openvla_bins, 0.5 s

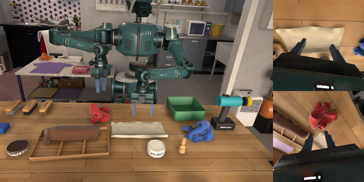R -192 -9 1010, -5 96 26, 47 -21 86, 39. L 32 119 985, 0 95 32, 99 4 -13, 81. Base. Camera 604, 6 -90 -43

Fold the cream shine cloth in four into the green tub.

128 128 128 128 128 128 90 115 155 124 127 92 126 194 128 128 128
